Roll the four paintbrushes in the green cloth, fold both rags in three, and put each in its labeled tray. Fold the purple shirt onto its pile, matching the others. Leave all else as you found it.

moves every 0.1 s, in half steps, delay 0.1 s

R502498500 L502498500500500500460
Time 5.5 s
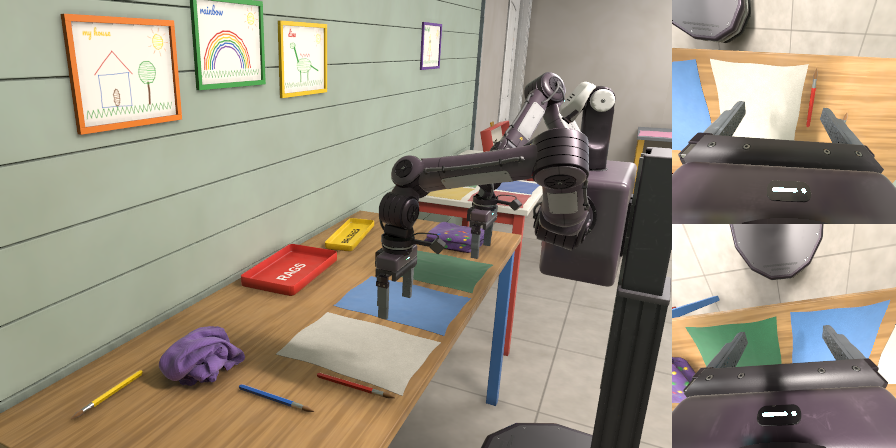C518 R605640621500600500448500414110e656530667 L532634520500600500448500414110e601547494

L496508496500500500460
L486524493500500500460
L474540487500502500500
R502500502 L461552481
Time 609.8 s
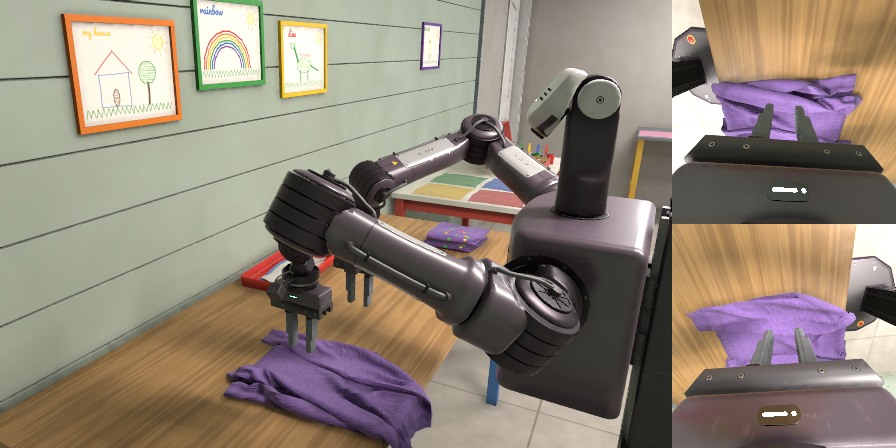C518 R513638533500600500586500448030e581548556 L483638484500600501415500552030e492548412

hold
hold
B503500500
B510498500
B520497500
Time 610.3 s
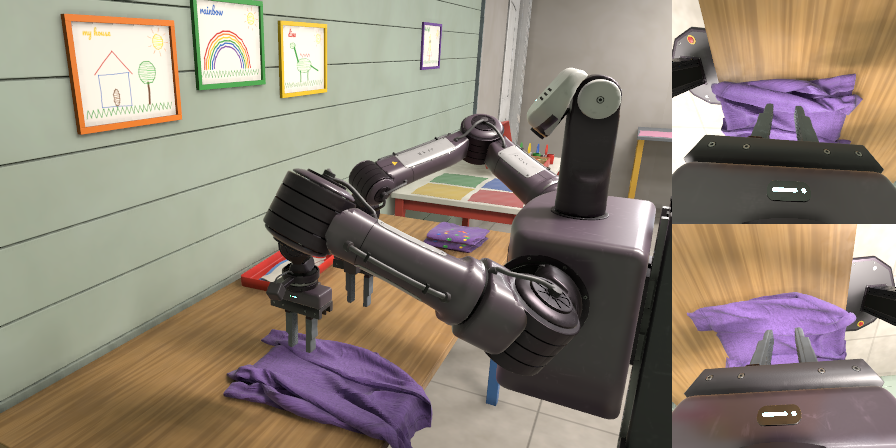C518 R512638534500600500586500448030e581548556 L483638484500600501415499552030e492548412

L498502504 B529495500
B536494499
B540493499
B540494499
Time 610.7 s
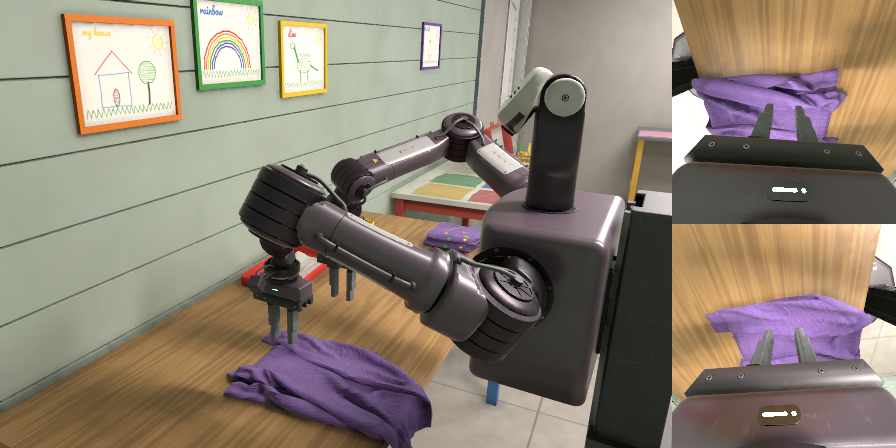C518 R502639543500600500586500448030e572548564 L472638494500600501415500552030e483548420

B536494500
B530495500
B521497500
B511499499
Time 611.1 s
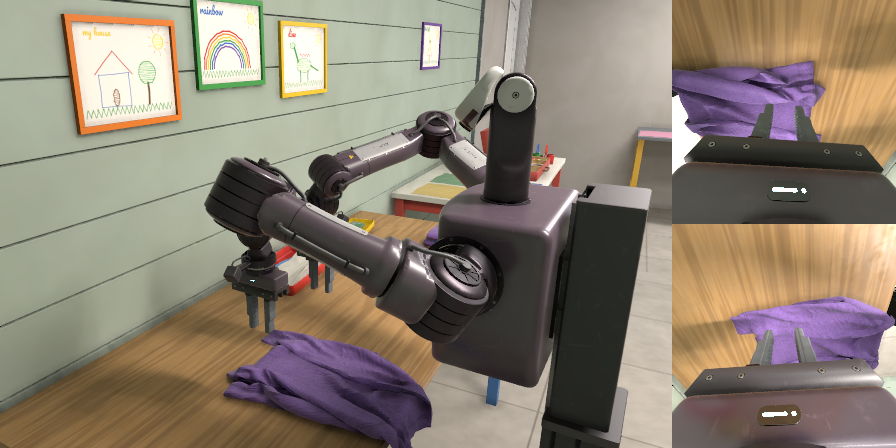C518 R490639553500600500586500448030e560548575 L461638504500600501415500552030e471548431

hold
hold
hold
hold
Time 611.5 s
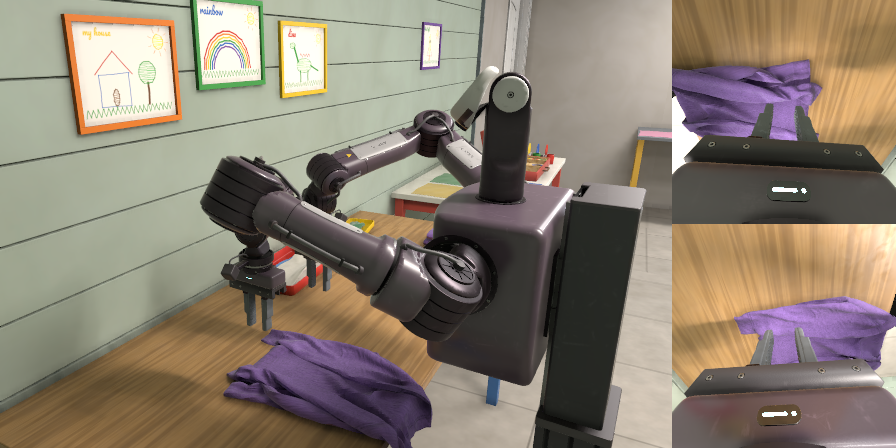C518 R490638553500600500585500448030e558548576 L460638504500600501415499553030e468548432

hold
hold
hold
hold
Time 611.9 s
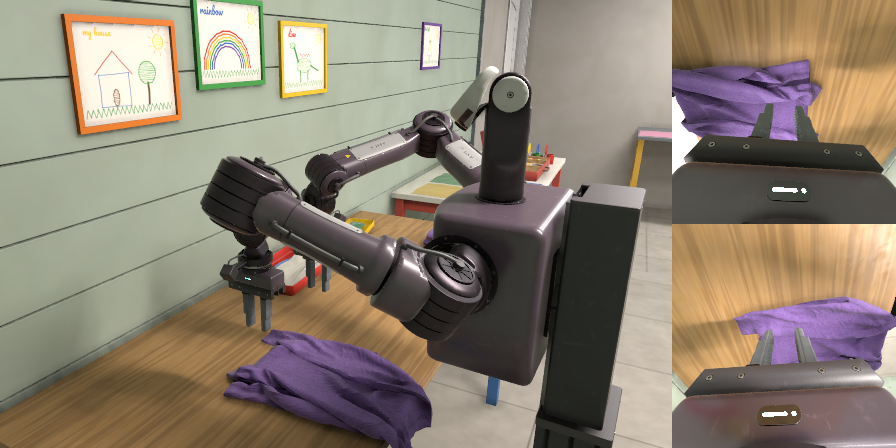C518 R489639554500600500585500448030e558548576 L459638505500600501415500553030e468548433

hold
R500500500500500500504 L500500500500500500510
R488510502 L494510506
R474520505 L486520513
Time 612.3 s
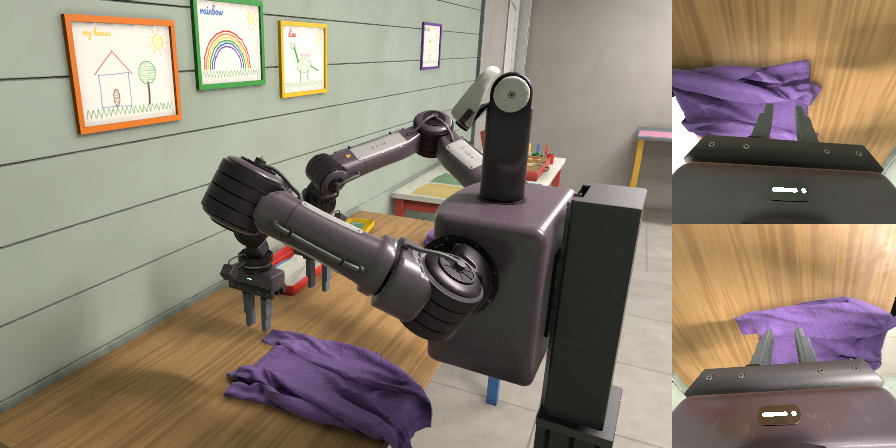C518 R489639554500600500585500448030e558548576 L459638505500600501415500553030e468548433

R462528507 L479530519
R454534510 L475536523
R450538510 L475540523
R450538510 L475538525
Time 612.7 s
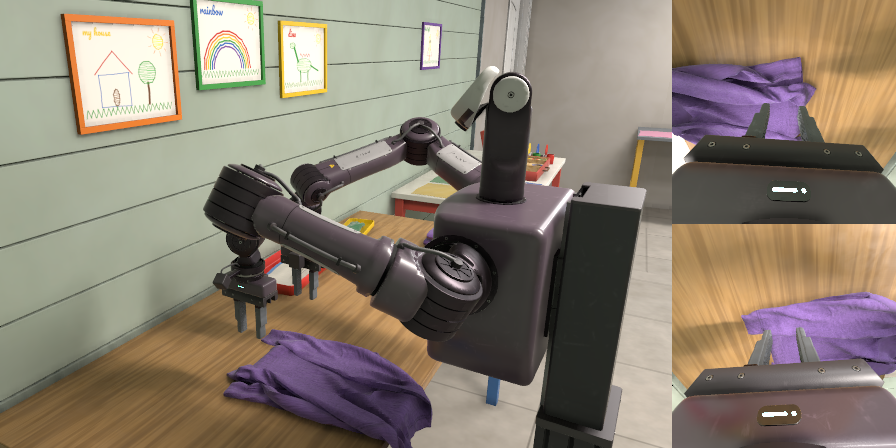C518 R480646556500600500585499448034e550552573 L454646510500600500415500553040e468552438

R450536510 L475538525500498502500
R452536510 L475536523
R456534510 L475534523
R460528507 L479530521500500500500
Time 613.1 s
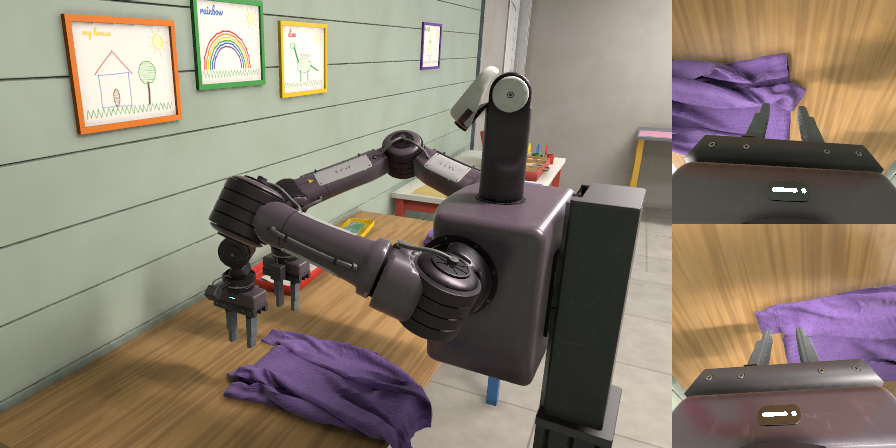C518 R468655558501600500585499448034e540559567 L448654515500600500414500552040e468558446

R468522505 L485524515
R478516505 L488518510
R490508502 L496508506
hold
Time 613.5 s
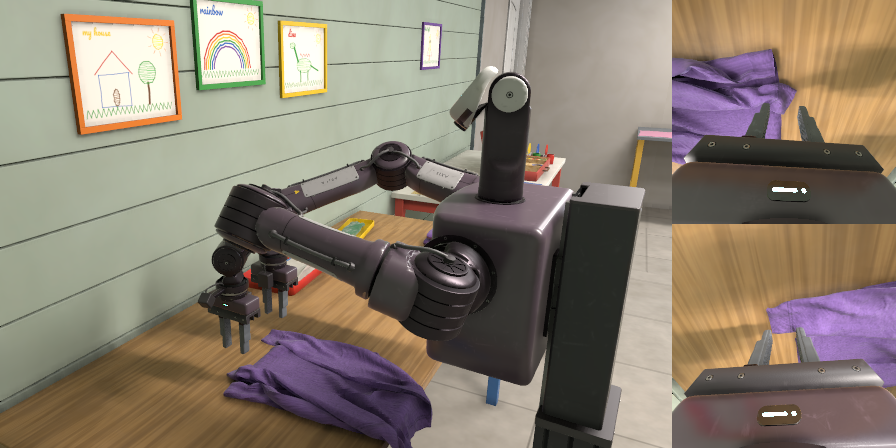C518 R461659560500600500585499448034e534564561 L444660519500600500414500552040e468562452

hold
L502498498
hold
hold
hold
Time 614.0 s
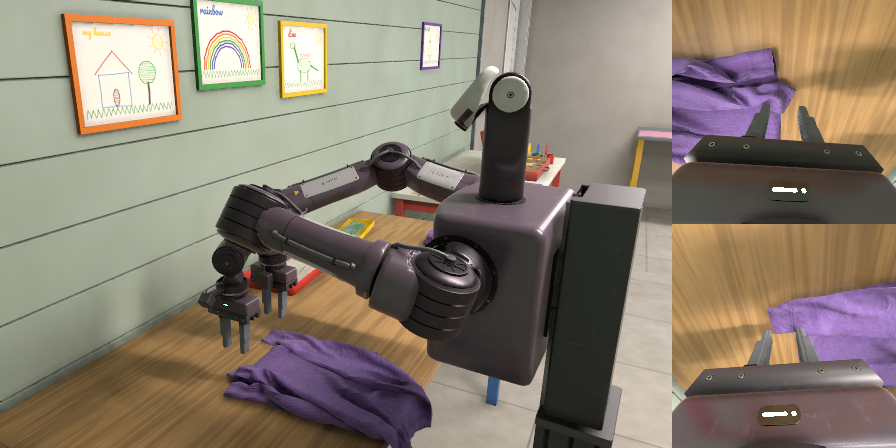C518 R461659560500600500585500448034e533565561 L444659519500600500414500552040e468563452

R504498500
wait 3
R502512500 L502512498500494500500
R500526500 L500526500500490500500
R500540500 L500538502500486500500
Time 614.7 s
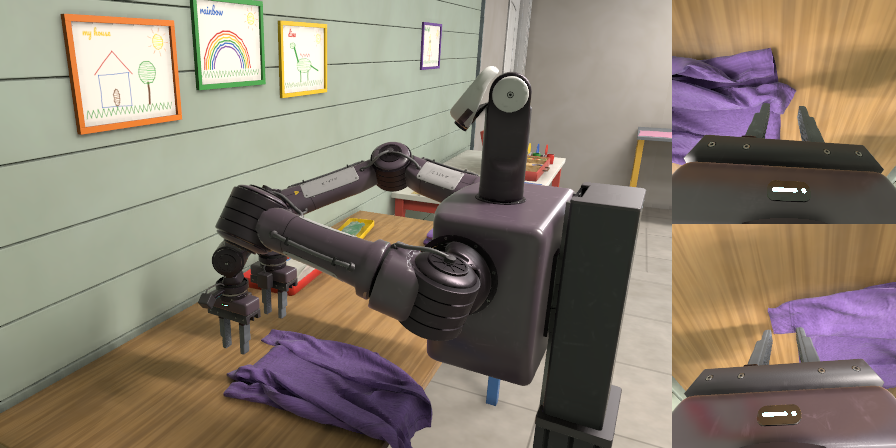C518 R461660560500600500585500448034e533565561 L444660519500600500414500550040e468564452

R498546502 L498544502500482500500e501530514
R498546502 L500546500500482500500e503530518
R500540500 L500540500500484502500
R500532500 L500530500500488502500
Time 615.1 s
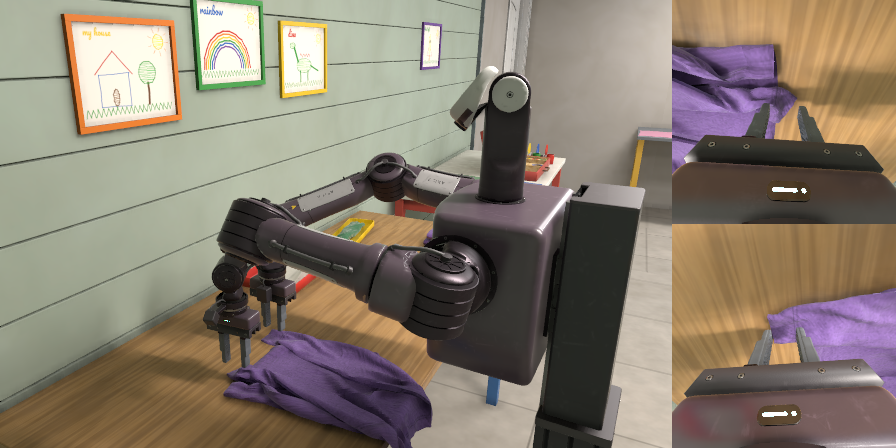C518 R460670561500600500585500448034e531572560 L444670519500600500408500539040e468569455

R502524500 L500522500502492500500
R502512500
L502502498500498500500
hold
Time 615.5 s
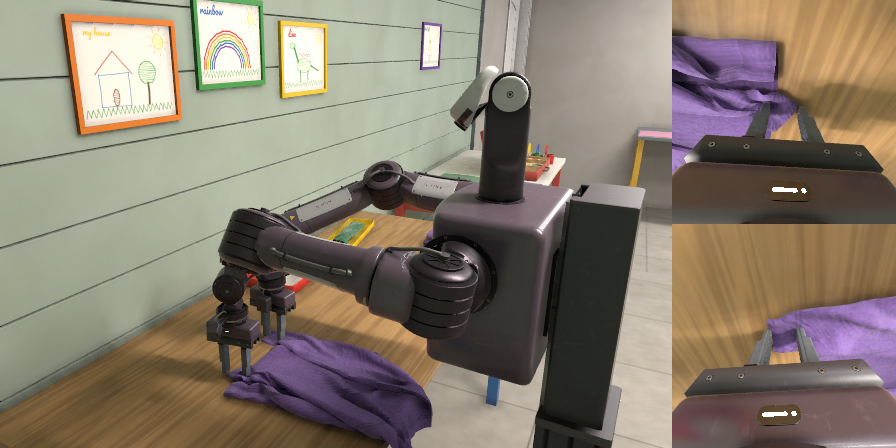C518 R460676561500600500585500448034e530576559 L443675520500600500406500533040e468573455

hold
hold
L502500498500500500496
hold
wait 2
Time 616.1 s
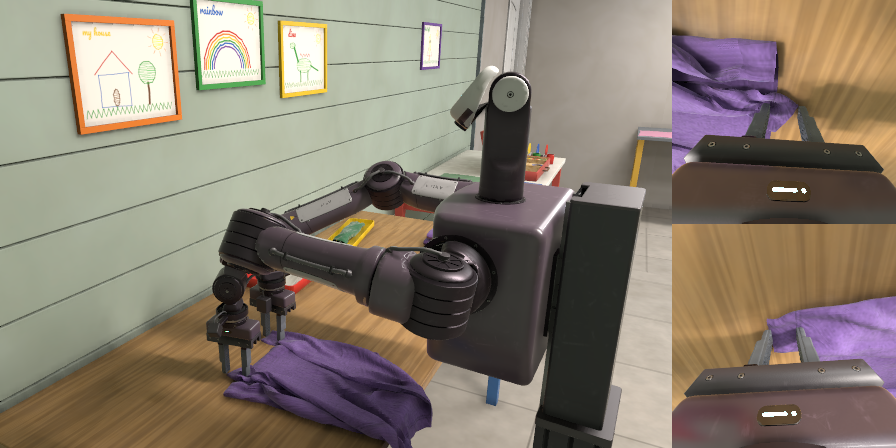C518 R460676561500600500585500448034e530576559 L443676520500600500406500533040e468573456

hold
L502498498500500502496
hold
L502498500500500500496
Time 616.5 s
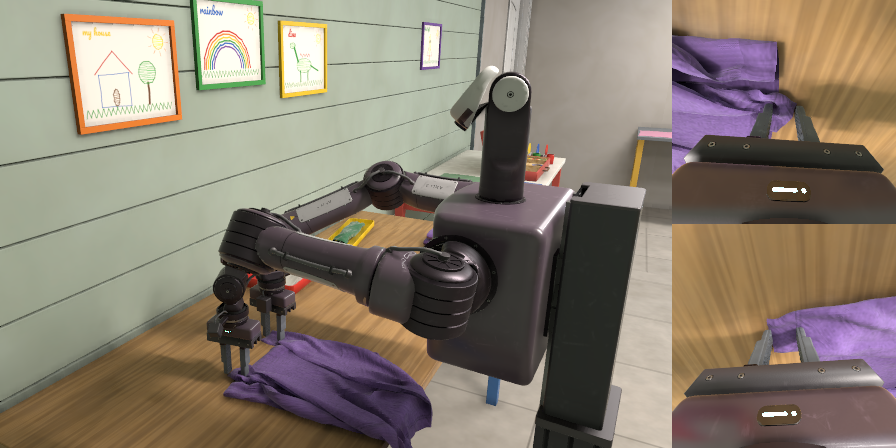C518 R460676561500600500585500448034e530576559 L443675519500600500406500533032e468573456

hold
L502500498500500500496
hold
L502498498500500500496
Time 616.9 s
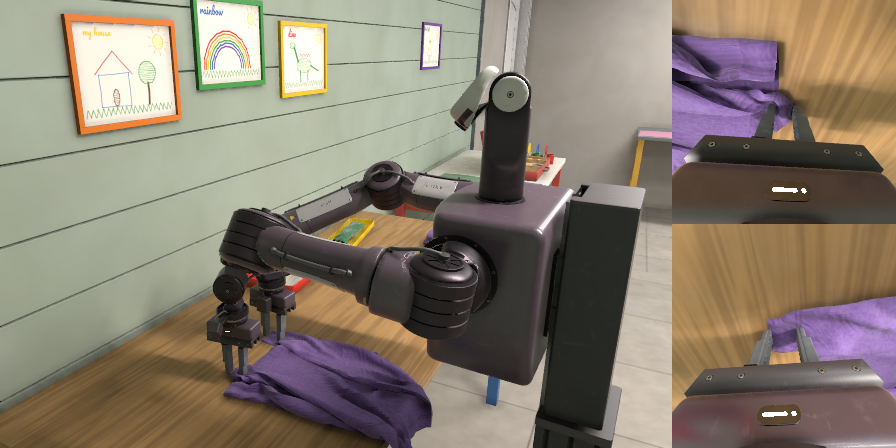C518 R460676561500600500585500448034e530576559 L443676520500600500406500533024e468573456

hold
L502498498500500500496
hold
L502500498502500502496
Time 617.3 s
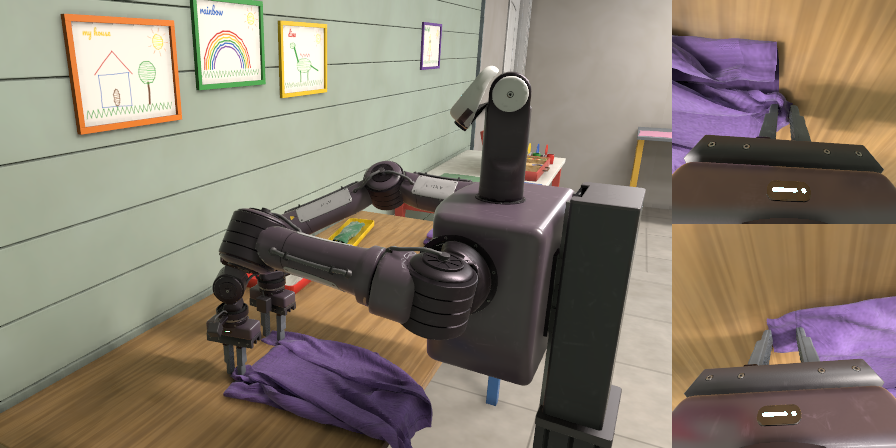C518 R460676561500600500585500448034e530576559 L443675519500600500406501533016e468573456

hold
L502498500500500500497
L502498500
L502500498500500500497
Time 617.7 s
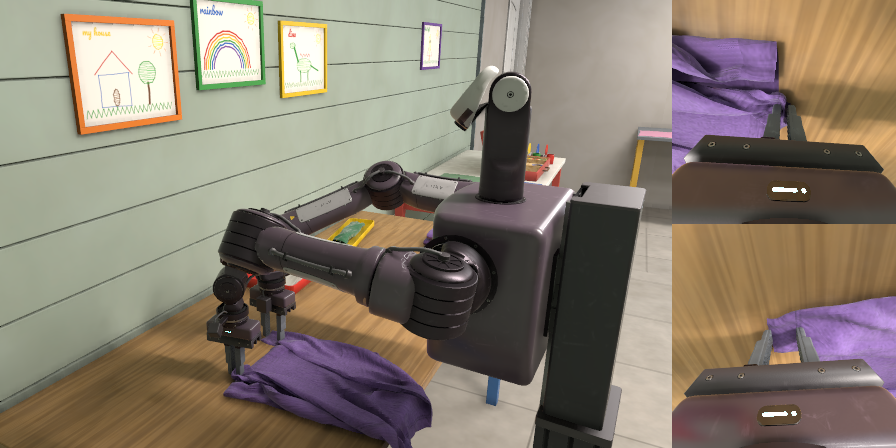C518 R460676561500600500585500448034e530575559 L443675520500600500406500533009e468573455

hold
L502498498500500500497
hold
hold
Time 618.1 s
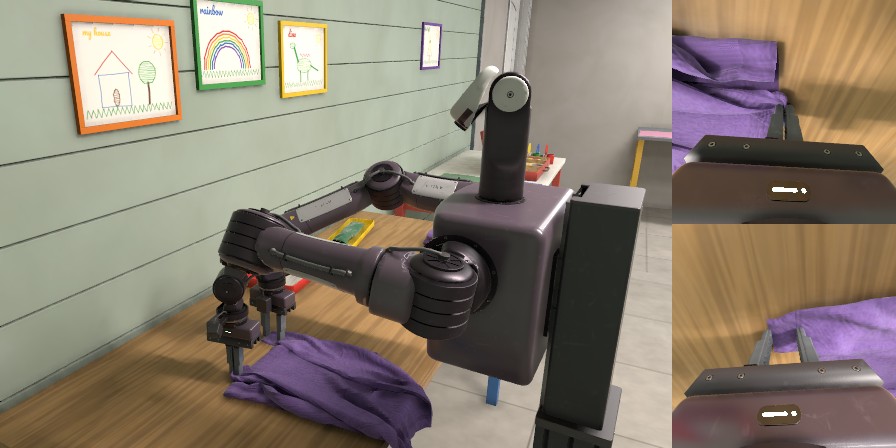C518 R460676561500600500585500448034e530576559 L443676520500600500406500533002e468573455

L502498498500500500506
hold
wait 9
R504500500
R504504500
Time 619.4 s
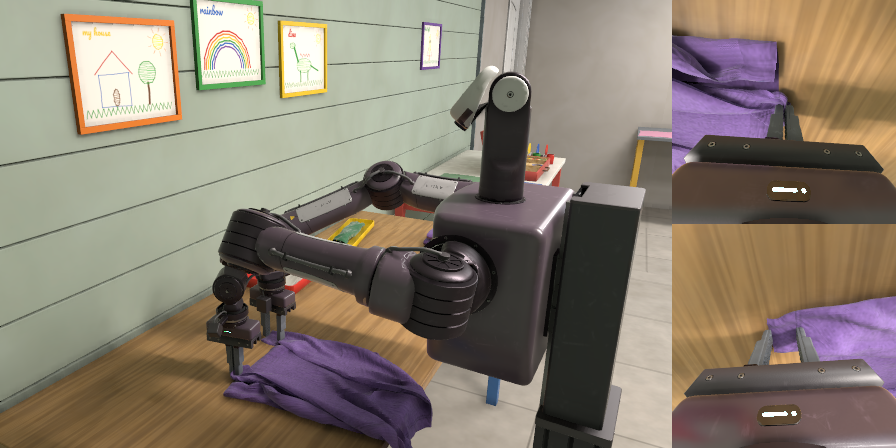C518 R460676561500600500585500448034e530576559 L443675519500600500406500533003e468573456

R504506498
R502508498
hold
hold
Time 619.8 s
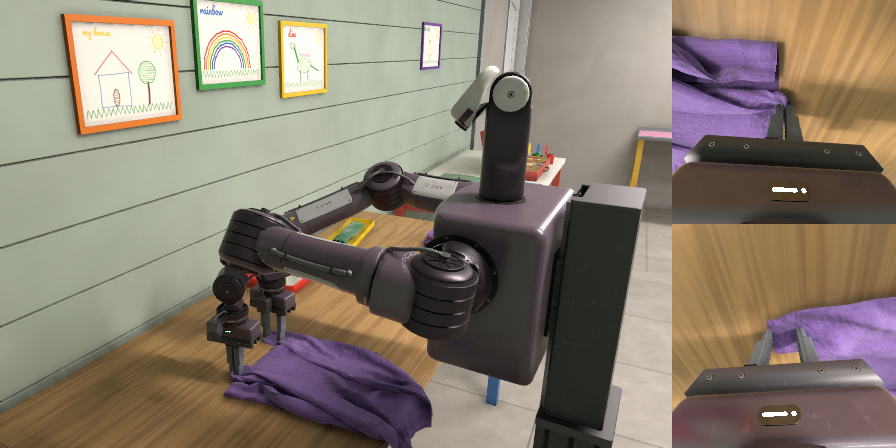C518 R460676561500600500585500448034e530576559 L443675519500600500406500533003e468573456

hold
hold
R504508500500498500497
R504506500
hold
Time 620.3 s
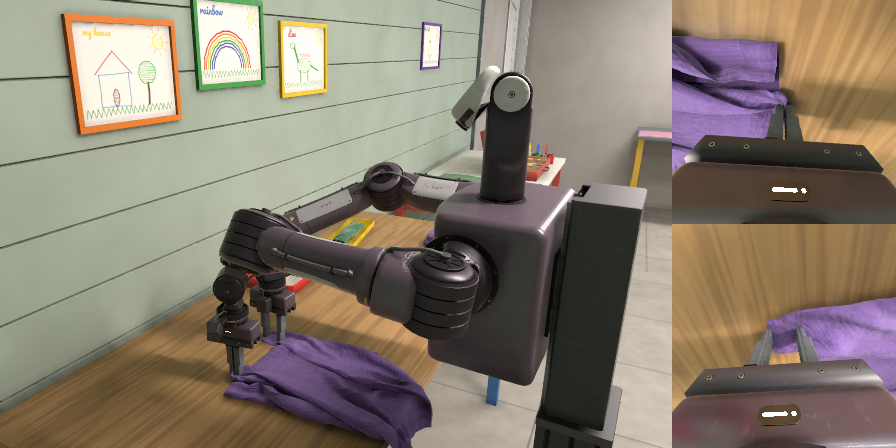C518 R460676561500600500586500449034e530576558 L443675519500600500406500533003e468573456

R504506498500500500497
hold
R504506498500500500497
hold
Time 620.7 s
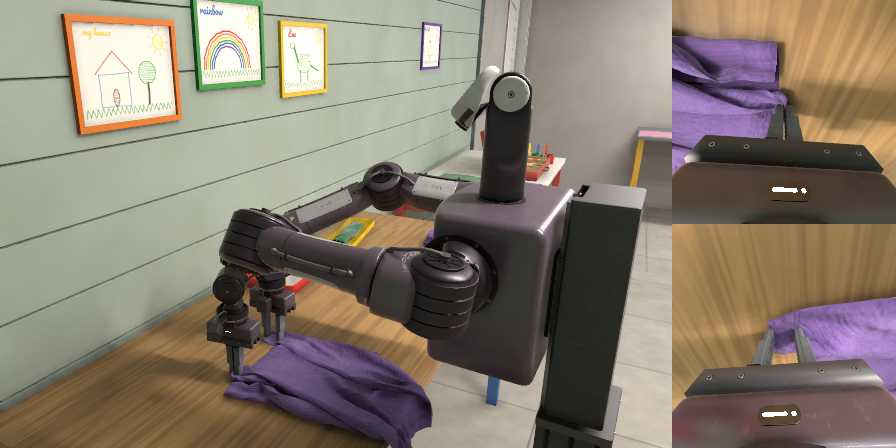C518 R460676561500600500586500449026e530576558 L443675519500600500406500533003e468573456

R504506498500500500497
hold
R504506498500500500497
hold
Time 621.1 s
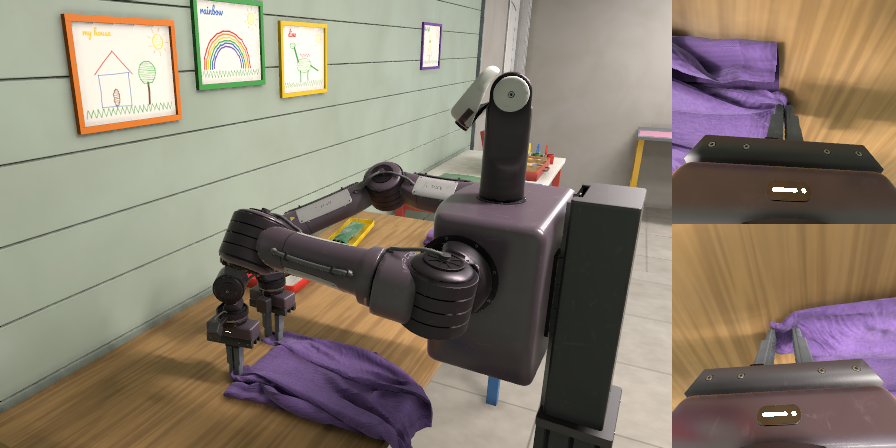C518 R460676561500600500586500448020e530576559 L443675519500600500406500533003e468573456

R504506498500500500497
hold
R504506500500500500497
hold
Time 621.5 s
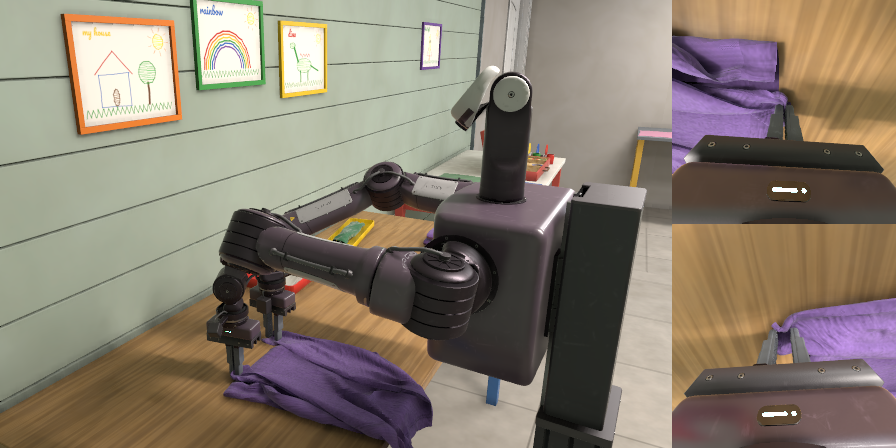C518 R460676561500600500586500448015e530576559 L443675519500600500406500533003e468573456

R504506498500500500497
hold
R504506500500500500497
hold
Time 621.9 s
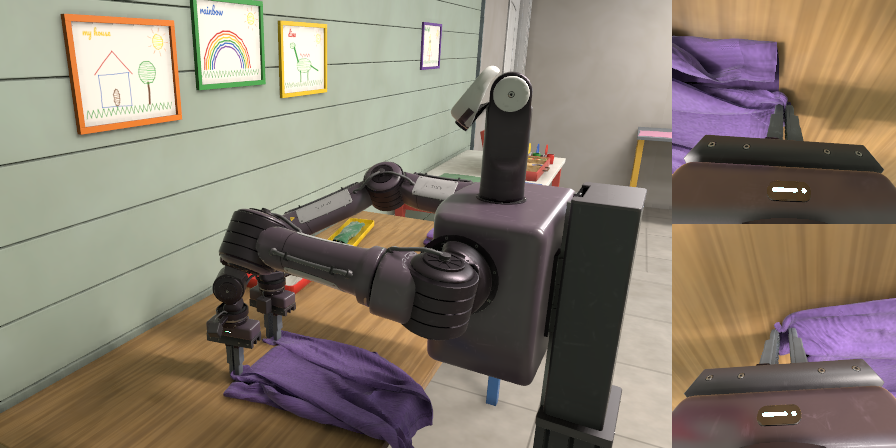C518 R460676561500600500586500448011e530576559 L443675519500600500406500533003e468573456

R504506498500500500497
hold
R504506498500500500497
hold
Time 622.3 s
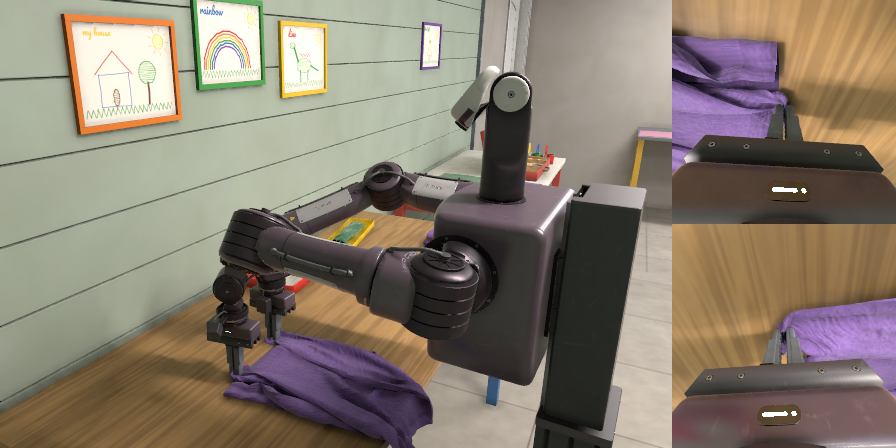C518 R460676561500600500586500448003e530576559 L443675519500600500406500533003e468573456

hold
hold
hold
R504508498500500500508
hold
R506506498
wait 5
R506496496498498500490 L504488498500502502490
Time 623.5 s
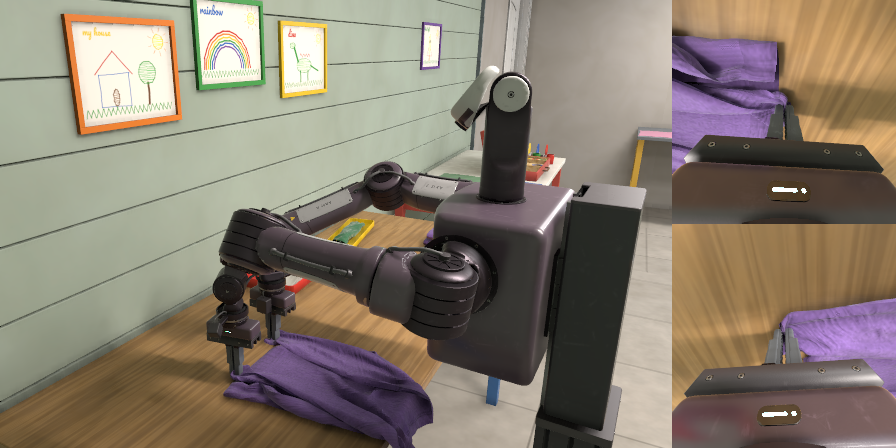C518 R460676561499600500585501448004e530576559 L443675519500600500406500533003e468573456

R508482492 L506476496502506502500
R510468490500500502500 L508466494504508502500
R512458488500500504500 L512462490504510500500
R512454488498500504500 L512458492502510500500
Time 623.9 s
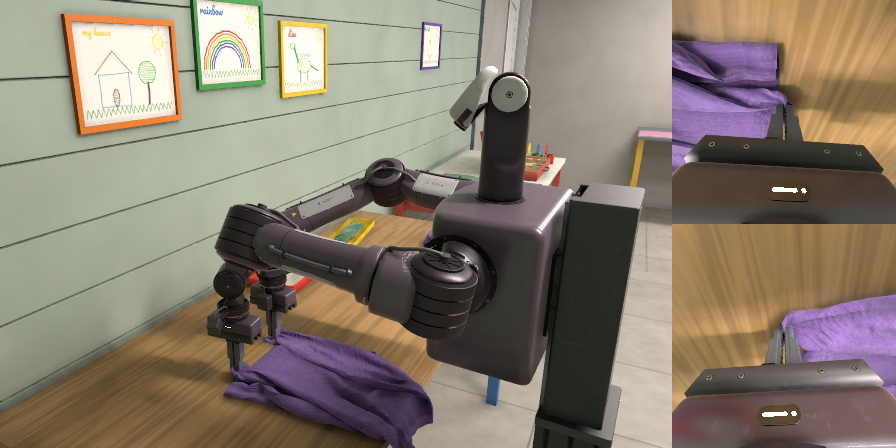C518 R461673560499600500586501449003e532573561 L444671519499600502407499536002e467570453

R512456488 L512458492502510502500
R510458488498500502500 L512458492504510502500
R510456488498500504500 L510458492504510502500
R510456488 L510458492502510500500
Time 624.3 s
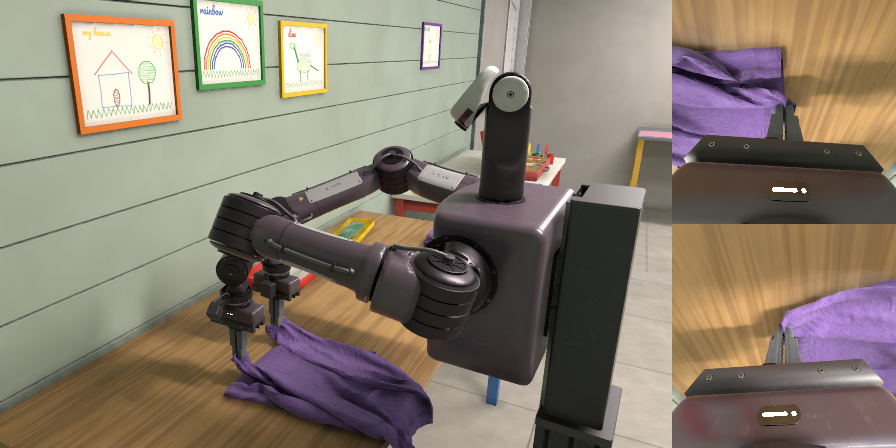C518 R462663557496600499586502449003e536567565 L446662517498600504410497543002e466564447

R509456486500500504500 L512458492502510500500e503474486
R509460482498500504500 L512460492504510500500e503474480
R507460476496500504500 L514460489506508500500
R503464472496500504500 L516460489508504500500
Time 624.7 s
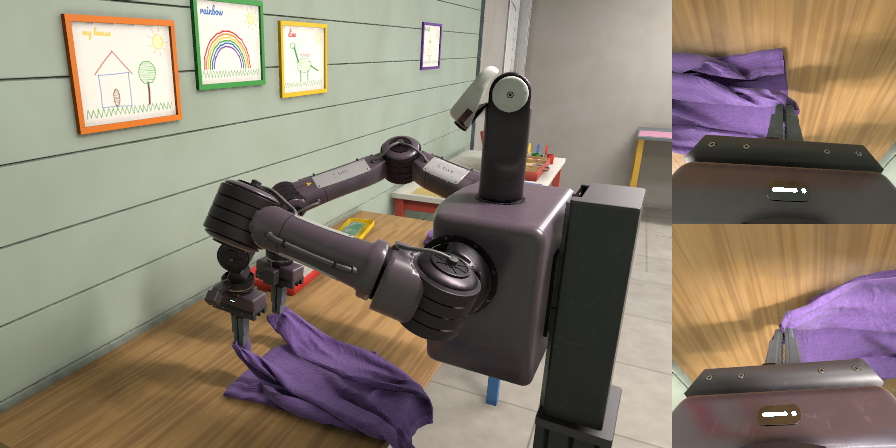C518 R464654554493600498586505449003e540562568 L448653516498600507414495550002e466558442

R501468466494500506500e506484500 L518462487510502500500
R501470464494500506500 L520464489512502498500
R503470464494500506500 L518470489512500498500
R501480464494498508500 L510494496508500498500
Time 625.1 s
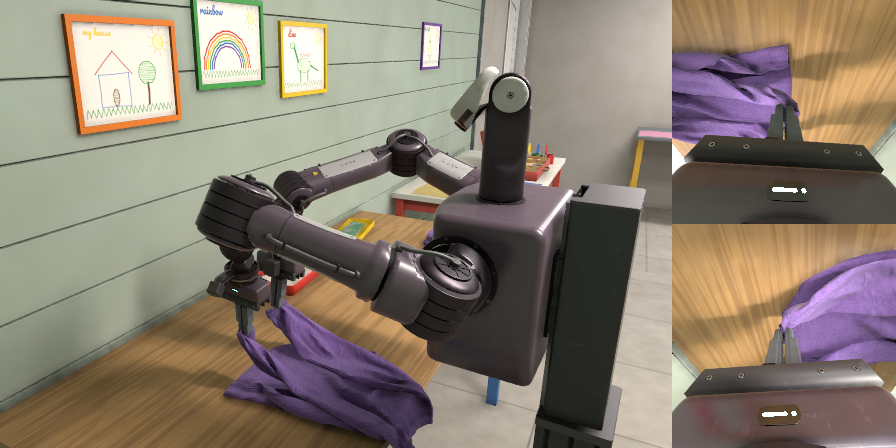C518 R464647547489599494586506449003e542558569 L452645513499599514415492552002e466555433

R497494468496498508500 L500522502506500500500
R495516482498500506500 L494538506504500502500
R494534496498500504500 L492540506502500504500
R494544502500500504500 L492540506502502504500
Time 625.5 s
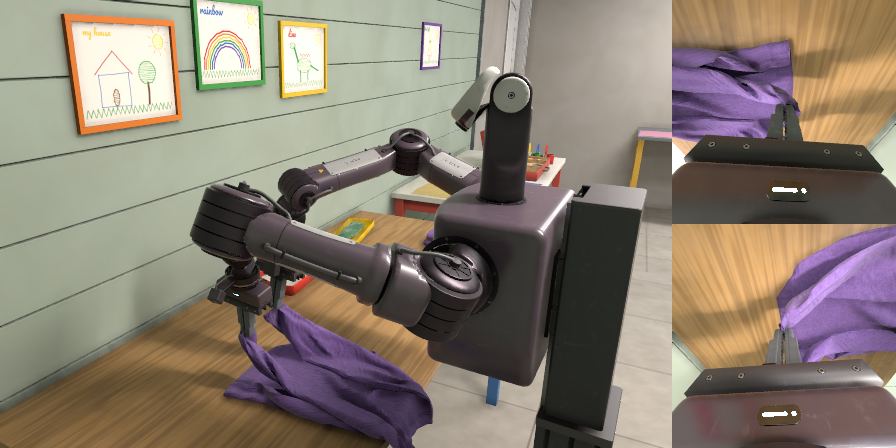C518 R463646541484598491586509449003e543558570 L452648513500598519415490551002e464557429

R496544502500500506500 L492538506504502504500
R496542500500500506500 L494538506504500504500e496516512
R496540500502500506500 L496538502504500504500
R500540498504500508500 L498534502506500508500
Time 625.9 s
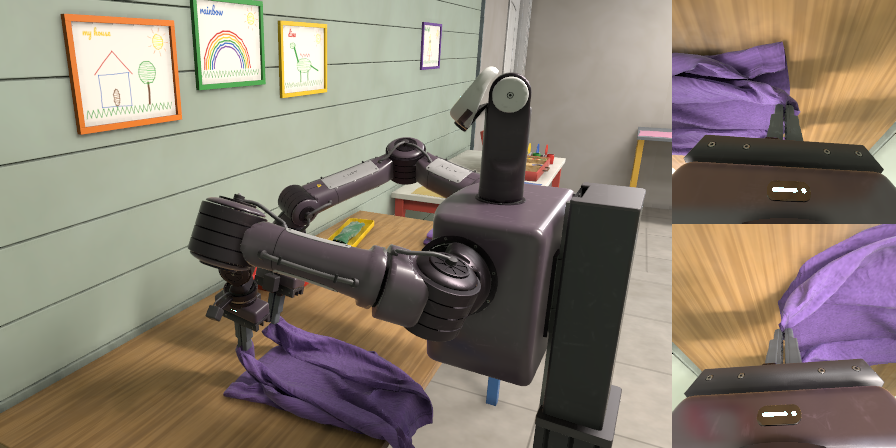C518 R462656541481598491585512449003e542564571 L450657515497598521415487551002e463562431

R504536498506500510500 L500530500506500512500
R508532496506500512500 L502526498509500514500
R510528496509500514500 L506524496509500514500
R512522494509500514500e504508506 L508518496509500514500
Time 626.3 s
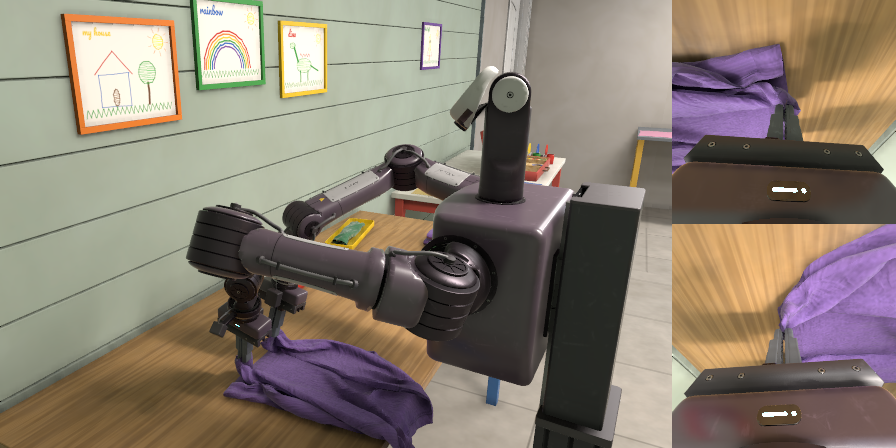C518 R462664541475597495584519450003e543568573 L449664515490596526417478550002e462565430

R514516491509500514500 L508512498509500514500
R516512491509500514500 L508510496508500512500
R516510491509500514500 L510508494508500512500
R516508491509500514500 L510508494507500514500
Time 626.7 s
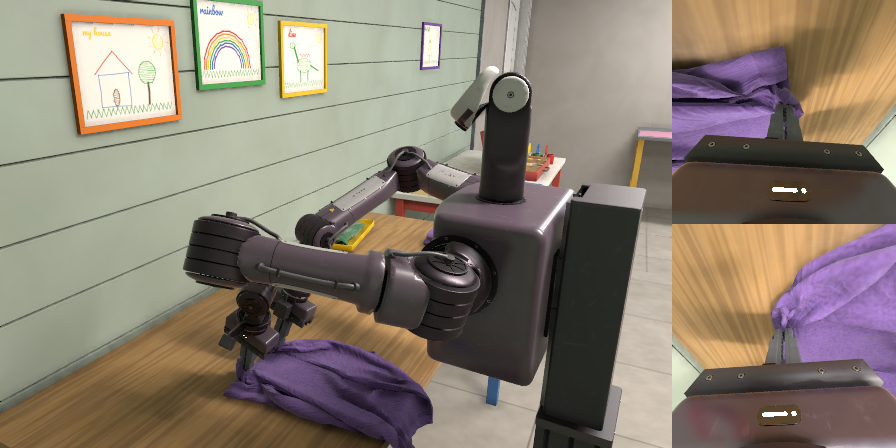C518 R464668539465594501582531452003e545569575 L451668515481593532419467549002e461567427

R518508491509500514500 L510508494507500514500
R518508489509500514500 L510506496509500514500
R518508489507500514500 L510506496508500512500
R516506491507500514500 L510506494506500512500
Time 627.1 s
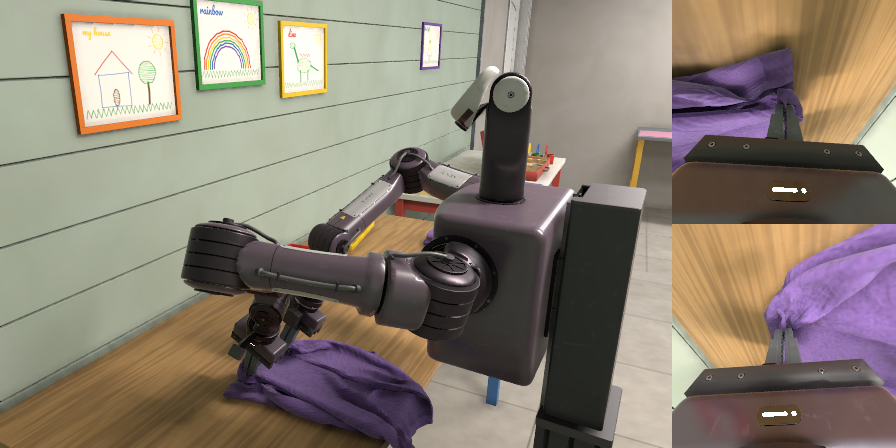C518 R468670537456589507578542454003e546571577 L452670514472589537423456546002e461569424

R514506493506500512500 L510506494506500512500
R512504494506500508500 L508504496506500508500
R510502494504500506500 L506502498504500506500
R506500496502500504500 L504500498
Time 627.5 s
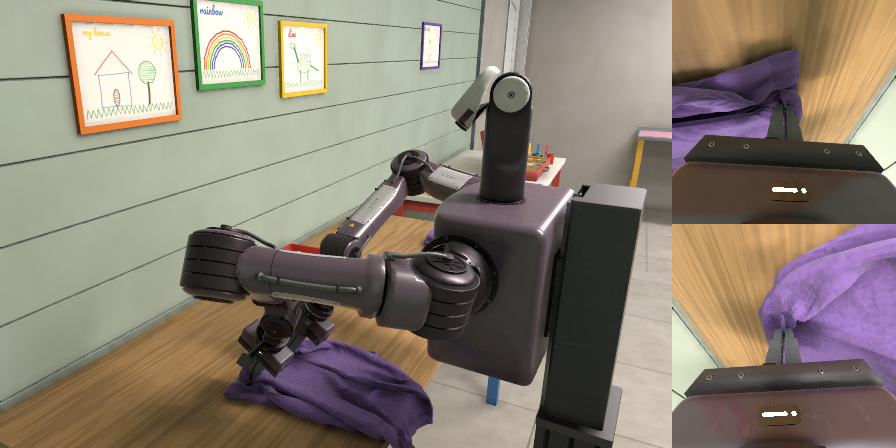C518 R470672536448585511574551456002e547572577 L454671512465584541427448544002e461570423

hold
R502500500
hold
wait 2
R502496498500500500513 L502498500500500500513
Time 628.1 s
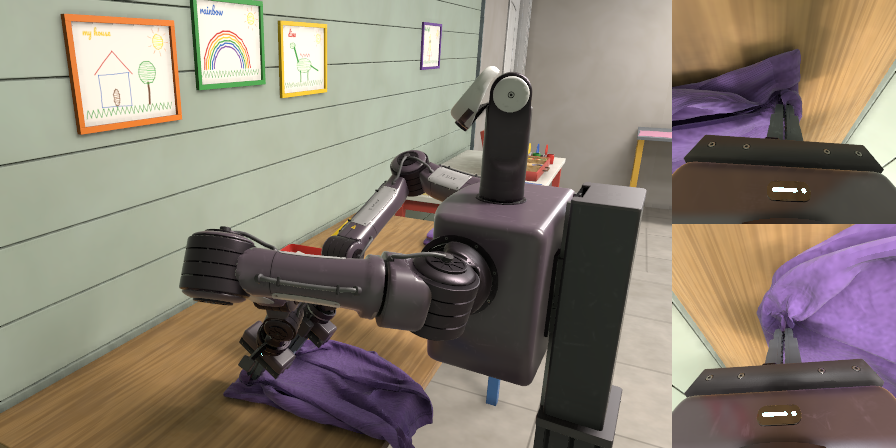C518 R471672535447584512573552456002e547572578 L454671512464584542427447544002e461571423

R504492498 L504496498
R504492496500500502500e496494496 L506494498
R504492496 L506494498
hold
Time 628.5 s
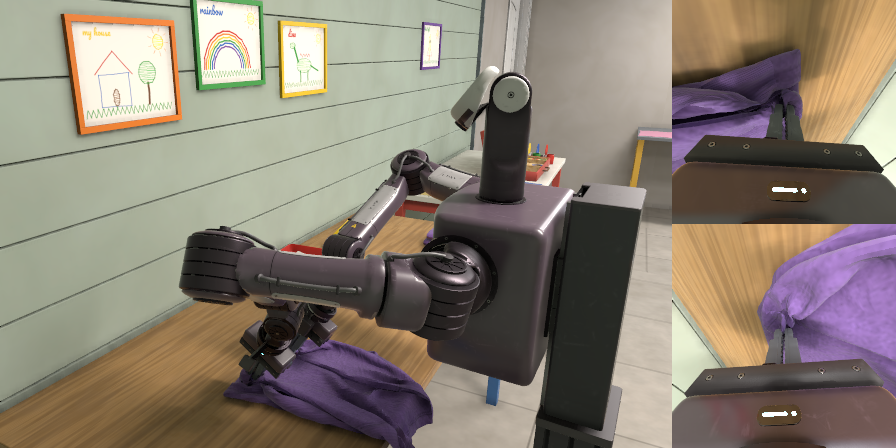C518 R471671535447584511573553456002e547571577 L455671512464584542427447544011e461571422

hold
L502498500500502500500
hold
R502498500
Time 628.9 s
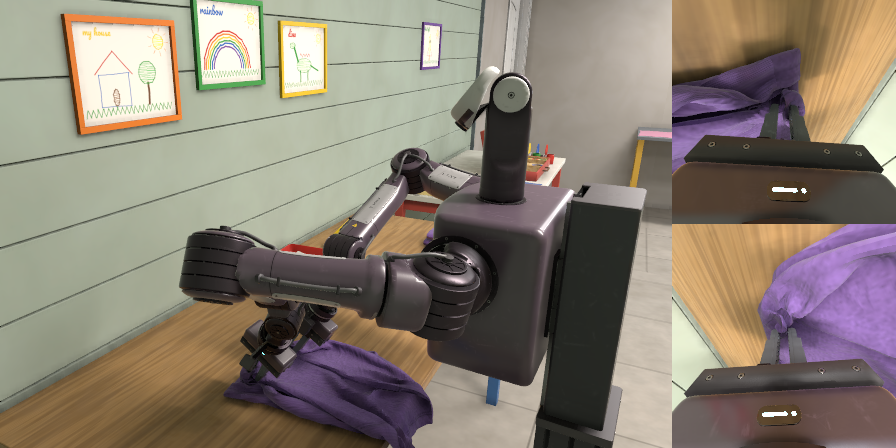C518 R471671535446584511573553456016e547571577 L455671512464584542428447544015e461570422

hold
hold
R512486498500500498518 L508486492500500500518
R522470495 L515472483498500498500
R530458493498502494500 L521460477496498494500
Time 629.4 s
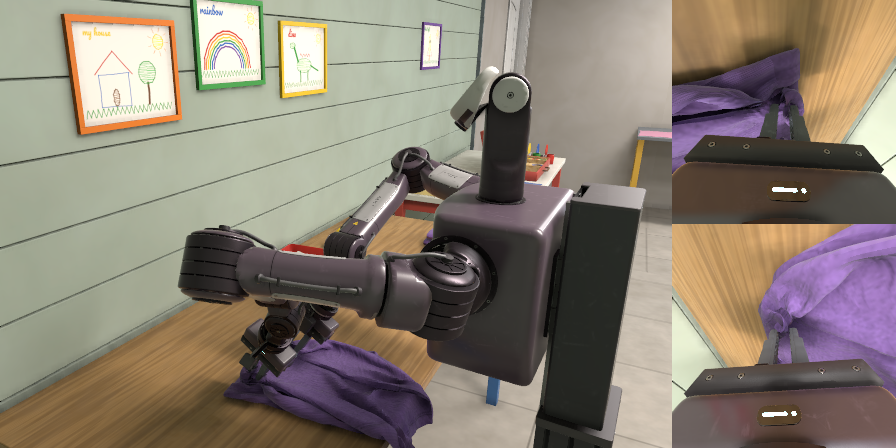C518 R473669535447584511573552456015e548570578 L456669511465584542427447544015e461570421

R534454497496502490500 L523454475492498492500
R536456501495502484500 L521456475488498490500
R534460507495502480500e512466498 L519460477484498487500
R532462507497502478500 L517462475482498487500
